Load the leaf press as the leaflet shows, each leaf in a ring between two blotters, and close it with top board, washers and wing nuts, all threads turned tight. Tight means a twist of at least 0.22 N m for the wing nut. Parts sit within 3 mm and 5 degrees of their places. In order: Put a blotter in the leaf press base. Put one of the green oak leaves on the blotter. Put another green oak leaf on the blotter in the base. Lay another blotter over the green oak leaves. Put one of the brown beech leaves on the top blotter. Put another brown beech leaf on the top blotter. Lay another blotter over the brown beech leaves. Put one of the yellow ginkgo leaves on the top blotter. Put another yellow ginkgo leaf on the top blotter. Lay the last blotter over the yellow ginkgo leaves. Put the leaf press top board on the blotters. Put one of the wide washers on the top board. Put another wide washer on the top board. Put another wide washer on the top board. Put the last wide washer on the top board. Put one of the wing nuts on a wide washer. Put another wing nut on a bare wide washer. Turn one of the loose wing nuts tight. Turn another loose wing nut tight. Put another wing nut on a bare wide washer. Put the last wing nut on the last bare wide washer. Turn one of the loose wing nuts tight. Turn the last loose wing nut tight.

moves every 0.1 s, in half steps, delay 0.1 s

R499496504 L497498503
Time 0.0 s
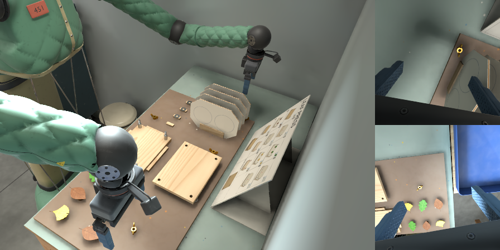C543 R473646329500600500460500408110e357535330 L572683505500600500460500408110e494669596

R497492503 L499494502
R497480503e523490501 L499482502e505484488
R499466502e523474501 L500466503e505466488
R499450502e524460502 L499452504e505454488
R497442503e521456502 L497444503e506452487
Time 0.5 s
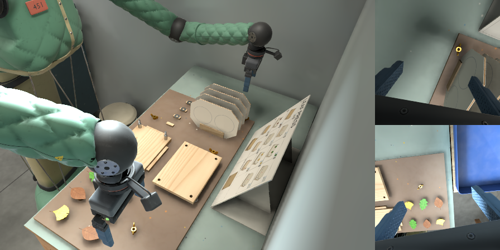C543 R473642329500600500460500408110e357532330 L572679505500600500460500408110e494666596

R497440503e521456502 L497444503e507452485
R497450503e523460501 L499450502e506452487
R497454503e524460502 L500454503e506454487
R500456503e526462501 L500456503e505454488
R500452503e524460502 L500454503e505454488
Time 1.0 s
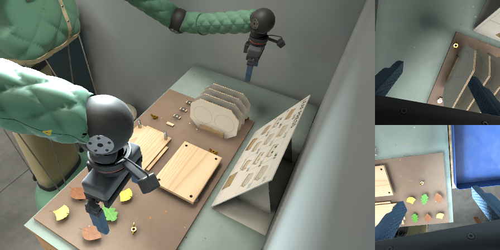C543 R473628329500600500460500408110e357518330 L572665505500600500460500408110e494652596

R497452503e523460501 L497454503e505454488
R496454505e523460501 L497454503e505456488
R496452505e523460501 L497454503e505454488
R497456503e526462501 L499458502e505456488
R499464502e528466500 L499468502e503460487
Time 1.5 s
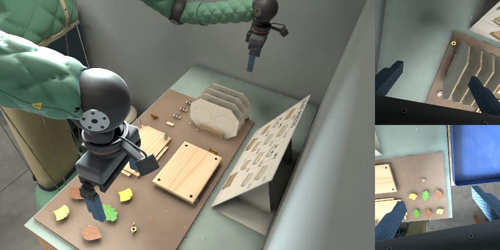C543 R473618329500600500460500408110e357509330 L572655505500600500460500408110e494643596

R499480502e528480500 L500482503e502472488
L499494504
hold
hold
hold
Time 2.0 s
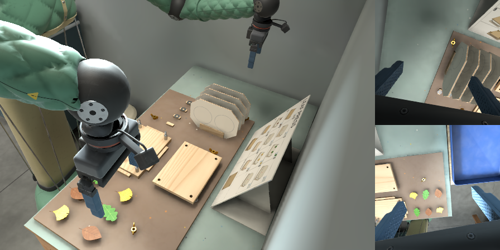C543 R473615329500600500460500408110e357504330 L572652505500600500460500408110e494638597

R496494505
hold
R492494501
R485496496497500500500
R477496491
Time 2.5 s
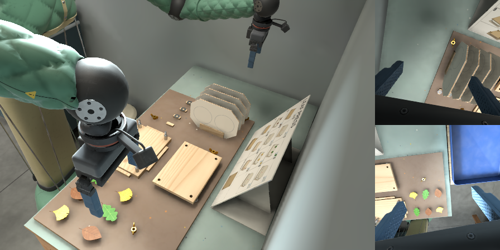C543 R472615329500600500460500408110e357504330 L572652506500600500460500408110e494638597

R468496489497500500500
R459496484496500502500
R451496480
R446498480496500502500e480500499
R439502480496500502500
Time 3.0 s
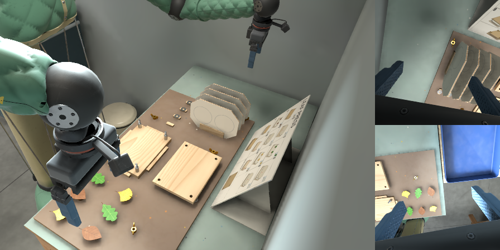C543 R463615324499600497460497408110e348505329 L572652505500600500460500408110e494638597

R435502481495498503500
R430506480495498503500
R429510485496498502500
R425516489496498502500e456518497
R423518495496496502500e457518498
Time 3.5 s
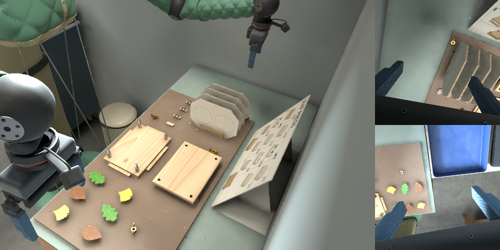C543 R446618319498600494462493408110e332509328 L572652505500600500460500408110e494638597

R426520501
R428526507499496502500
R436528514499494502500
R438532521499492502500
R444534529500492500500
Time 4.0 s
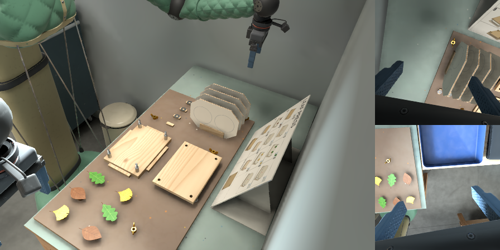C543 R427626320498600492467491406110e311521328 L572652506500600500460500408110e494638597

R452534535500492500500e466544497
R458534540501490498500
R466534547500488497500e479546498
R473534553500488497500e477560496
R482534558501486496500e475584495
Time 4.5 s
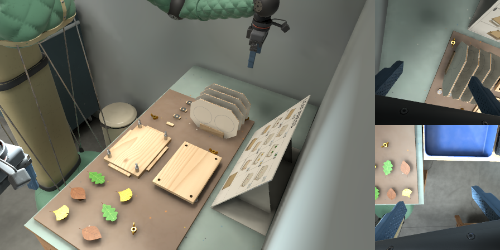C543 R419636329500600492474492404110e302529328 L572652505500600500460500408110e494637597

R489530556502486494500e477598496
R495526559502486494500e480606496
R501526561502486494500e485610496
R507522560501488493500e488612495
R508518559501488493500
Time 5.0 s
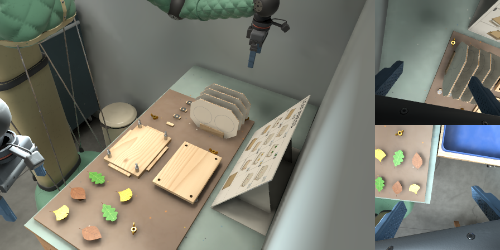C543 R418644343506600494486495401110e297543328 L572652506500600500460500408110e494637597

R512512557501488493500
R511510552500488494500
R512508547500490494500
R510504540501492496500
R509504536501492496500
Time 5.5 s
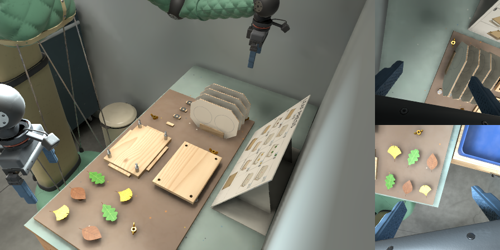C543 R421648356512599495495496400110e296558328 L572652506500600500460500408110e493637597

R507500529500492497500e508552499
R503500524500494497500e506544500
R503496515e510538501
R499498510e503532500
hold
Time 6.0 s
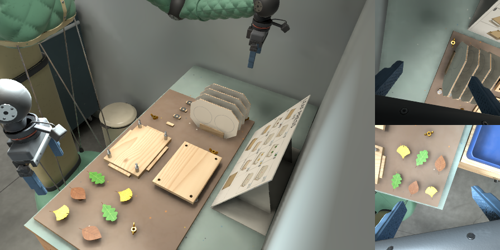C543 R423649362514599496500496400110e297565328 L572652505500600500460500408110e494638596

hold
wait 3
R497494503
R496492505
hold
hold
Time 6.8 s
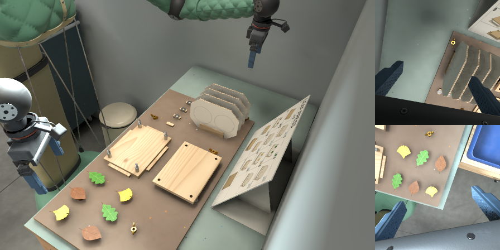C543 R423648362514599496500496400110e297564328 L572652505500600500460500408110e494638596

hold
hold
R499500504
R499502507501502498500
R502506510503504500500
R504510514503508500500
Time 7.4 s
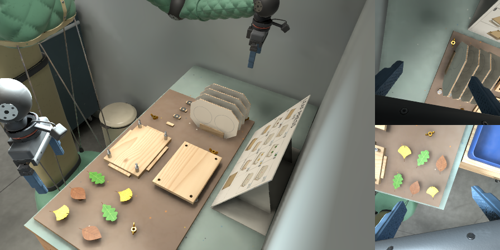C543 R423649363514599497499497400110e297566328 L572652505500600500460500408110e494638596

R507516519504510501500e517562501
R510518522506510500500e519562503
R516522527507512501500e524572502
R518526534509512502500e531578503
R523526538509514502500e539578504
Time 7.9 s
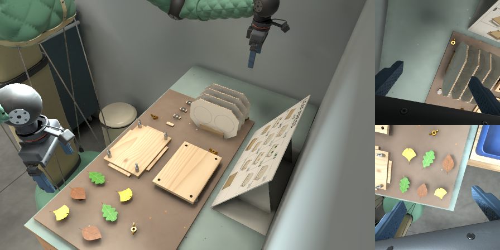C543 R427655369513599502489503401110e301578328 L572652506500600500460500408110e494638596

R528528544509514502500e544578503
R533530551509514502500e553582505
R538528558510514503500e560584506
R541526563509514505500e570580507
R544526569509512505500e577576508
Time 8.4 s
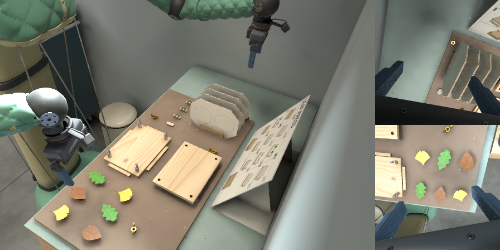C543 R436663381511599508476511403110e313596329 L572652505500600500460500408110e494638596

R547524574507510504500e586570510
R550520577506510505500e592568512
R551514579503510505500e599562513
R552512581503508505500e603554514
R551508582503506505500e606546517
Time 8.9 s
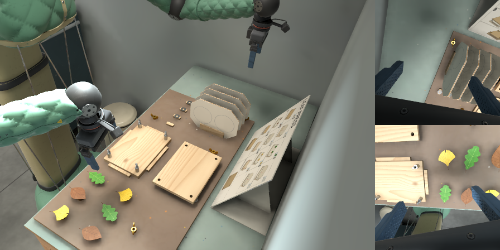C543 R447668399507599512468514406110e330608331 L572652505500600500460500408110e494638596

R549504581500506506500e608538518
R547500581498506506500e609532519
R545498577496504505500e611522520
R542496575495504503500e608514521
R537494568495504503500e601508520
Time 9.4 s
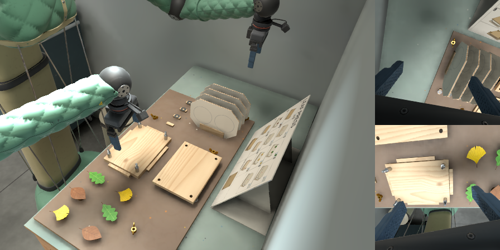C543 R460670418503599511463511408110e356616335 L572652506500600500460500408110e494638596

R532492561495502503500e594504522
R529492556493502502500e590498521
R525492548492502501500e581496522
R524492543492502501500e574496521
R519490537494500500500e563494519
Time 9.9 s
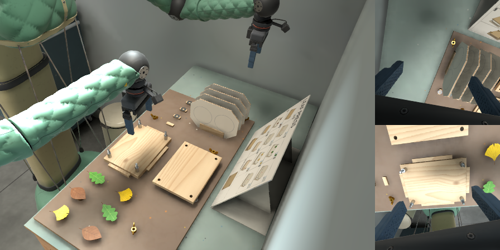C543 R468669433501600504460504408110e378616340 L572652506500600500460500408110e494638597

R513492532494500500500e554492517
R509494523e544494513
R507494516497500500500e533496510
R502496510497500500500e522498508
hold
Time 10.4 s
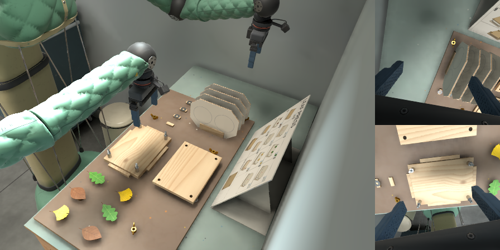C543 R472668439500600500460500408110e390615343 L572652506500600500460500408110e494638597

hold
hold
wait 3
R498498499
hold
hold
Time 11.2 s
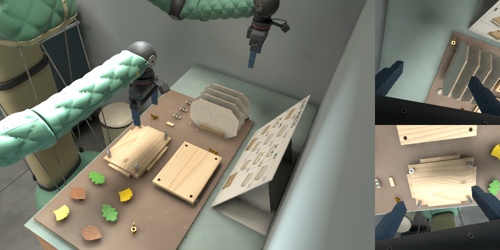C543 R472668439500600500460500408110e390614343 L572652506500600500460500408110e494638597

hold
B497496498
B491487495
B483476491
B475465487
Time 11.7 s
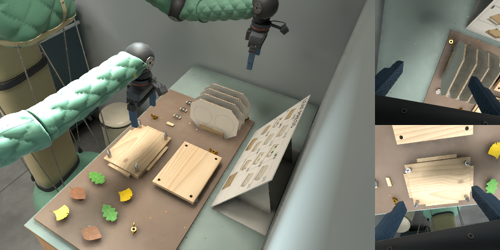C543 R469668437500600499459499409110e387614341 L570653503499600500459500409110e492638594

B467456482
R488496492 B463451480
B462450479
B462449479
B465452481
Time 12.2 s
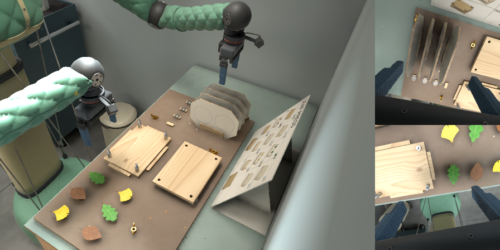C543 R432667412501600500453500412110e344614323 L537651470500600500453501412110e468638568

B470458483
B477468487
B485479491
B493491496
hold
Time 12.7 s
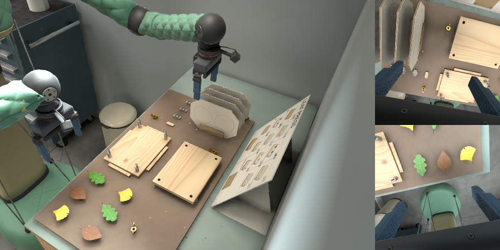C543 R413668400500600500449500414110e323614315 L521652454500600501449501414110e455638555

hold
hold
hold
hold
hold
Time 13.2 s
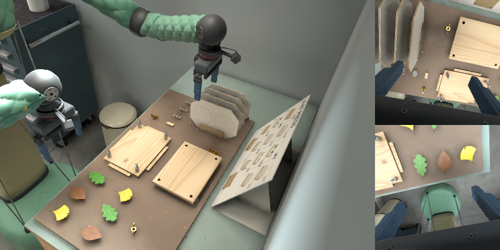C543 R414668400500600500449500414110e321614315 L522652455500600500449500414110e454638554

hold
hold
hold
L502500504500500500460
L510508516500500500460e511484509
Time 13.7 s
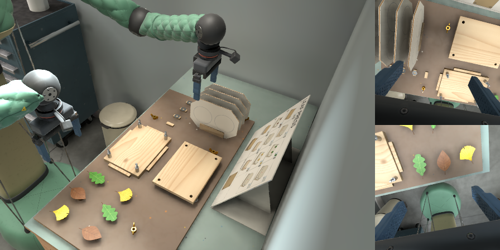C543 R414668400500600500449500414110e321614315 L522652455500600500449500414110e454638554

L523522532500500500460e520466532
L538538551498500499460e524452552
L545550559498498499460e517464545
L543560555500498500460e502488525
L533566541500500500460
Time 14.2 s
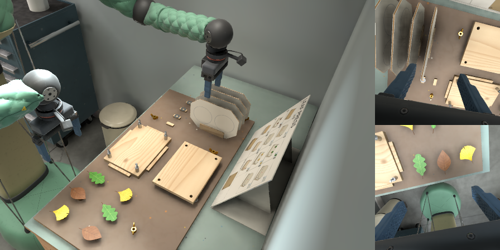C543 R414668400500600500449500414110e321614315 L530661465500600500450500414060e457630565

L521560525500500500475
L507548511
L499524502
hold
hold
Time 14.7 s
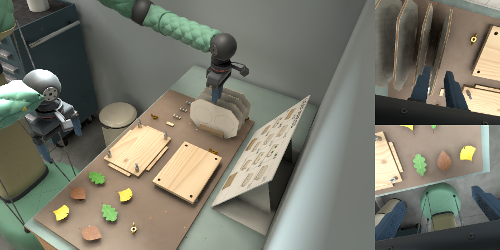C543 R414668400500600500449500414110e321614315 L534674470500600500450500414024e455632568

hold
hold
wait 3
L494494498
L493492496
hold
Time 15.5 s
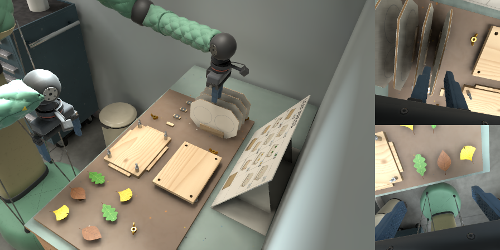C543 R414668400500600500449500414110e321614315 L534674470500600500450500414024e455632568

hold
hold
R513510485500504500460 L497514500
R531522469500510500460 L500532500
R550534456500516500460 L498540499
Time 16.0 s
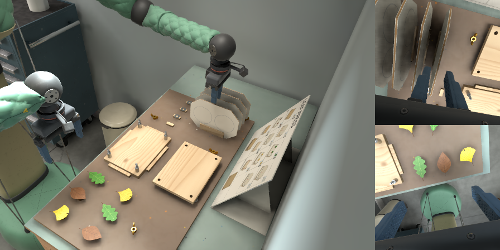C543 R416669398500600500448500415109e321614315 L534676469500600500450500414024e455633568

R562542445500518500460 L500534497
R569548440500520500478 L498522499
R567550439500520500500e528512516 L498506499498500499476
R565554442500520497500e530514517
R561556447500518497500e532518521
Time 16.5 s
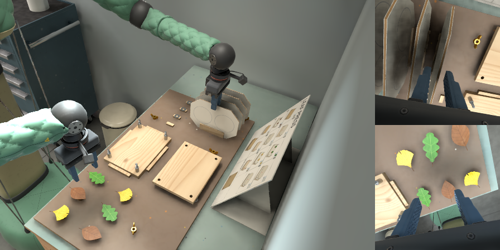C543 R433681384499600500434499425056e325617318 L534682469500600500450500413012e453635567

R552560455498516499500e532522524
R544562461498514499500
R533568470500510497500 L497498500
R523572475500508497500
R512566486
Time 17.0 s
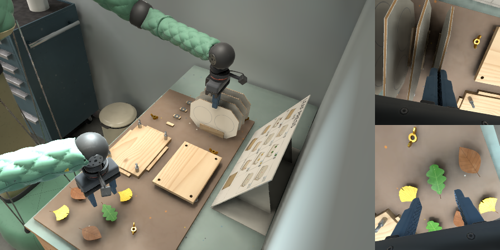C543 R445698374500600500426500433056e330622323 L534682469500600500450500414003e453635567

R502552494500502500500 L497492500
R498528499 L497468500
L494440500500498500500
R497498500 L481422497494490498500
L467420496487480497500
